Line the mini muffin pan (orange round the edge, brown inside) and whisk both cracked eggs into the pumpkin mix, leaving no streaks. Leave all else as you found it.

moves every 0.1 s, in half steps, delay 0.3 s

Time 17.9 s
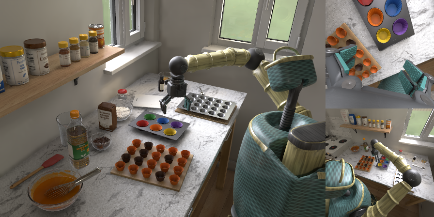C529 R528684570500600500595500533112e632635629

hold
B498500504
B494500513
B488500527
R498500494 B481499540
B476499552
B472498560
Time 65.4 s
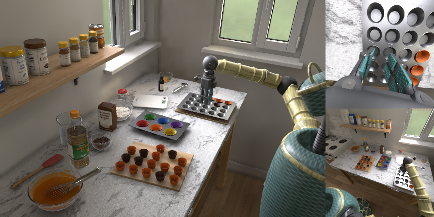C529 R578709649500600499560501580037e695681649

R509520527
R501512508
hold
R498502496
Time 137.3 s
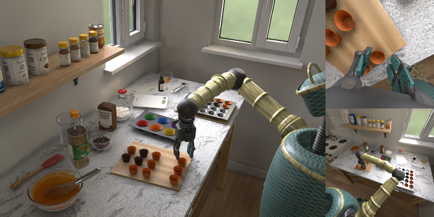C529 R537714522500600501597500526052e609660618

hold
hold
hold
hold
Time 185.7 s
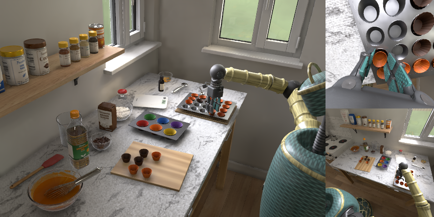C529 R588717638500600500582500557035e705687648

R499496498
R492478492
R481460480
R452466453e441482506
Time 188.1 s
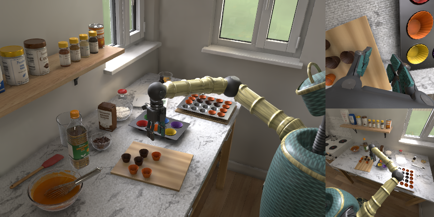C529 R502712556501600500580499559052e604672618

R411500419e425508406
R431510436e441512423
R451520458
R475516482
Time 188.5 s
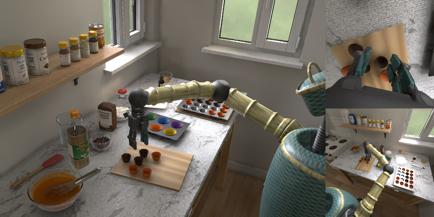C529 R482712537501600500580499560052e585670598

R492510497
R501506502
hold
hold
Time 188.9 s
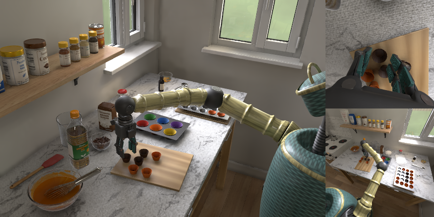C529 R471715527501600500580499560052e575673585

R500500500
hold
hold
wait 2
R501500502
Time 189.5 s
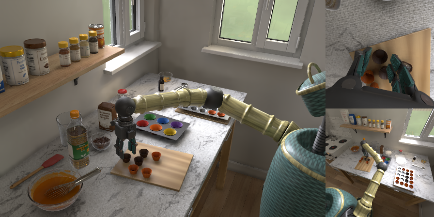C529 R471716527500600500580500560052e575673586

hold
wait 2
R501514497
R503528497500498500500
R502526499
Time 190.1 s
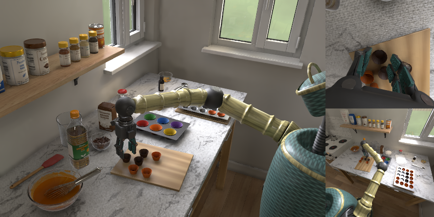C529 R471716527500600500580500560052e575673586

R500512500
R500504500
R500502500500500500485
hold
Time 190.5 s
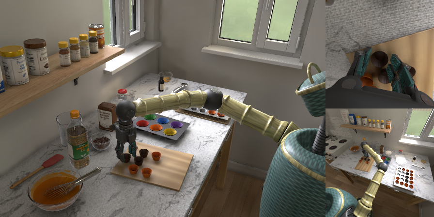C529 R472721527500600500579500561052e575675587

hold
hold
hold
R500500500500500500496
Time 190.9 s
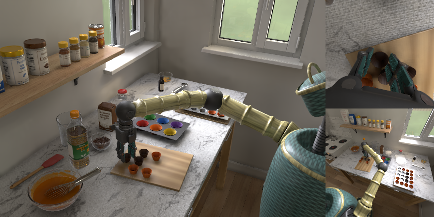C529 R472721527500600500579500561042e575676587

hold
hold
R502474499500500500495
R506448504
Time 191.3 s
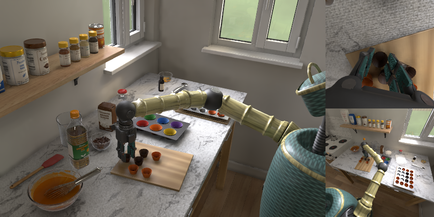C529 R472721527500600500579500561038e575676587

R528438525
R553448551
R575468579499500498496
R589488590499500498509
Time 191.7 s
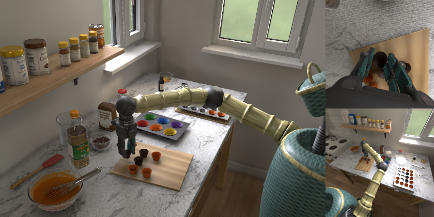C529 R473714528500600500579500561035e576673587

R595500594499498498490e587510600
R595502594e591512594
R595502594501500497509e594510586
R596500591e598510580
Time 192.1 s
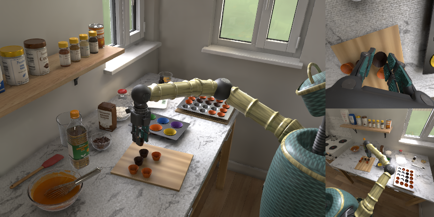C529 R489708545499600500579501561035e589669603

R597500593499498498500
R596500596
R595500594
R594500592e606512554
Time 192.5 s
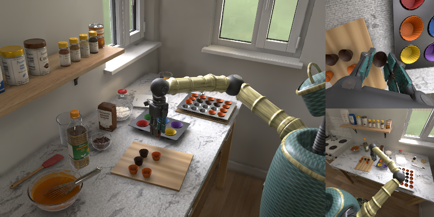C529 R510709565499600500578500562035e609671623

R594500592e614496547
R595500594501498497500e619482538
R595498594e620498535
R594500592
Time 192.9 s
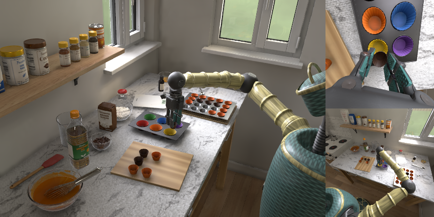C529 R530709585500600500578501563036e633673637

R595502594
R594500592
R594498592500498500500e608524514
R592500593e604528509
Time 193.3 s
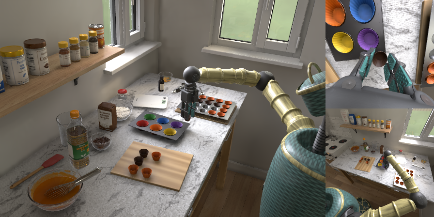C529 R550709606500600500577500563036e659673645

R594502592e604522503
R593500590e600522498
R592498591e592524495
R587502586501498497500
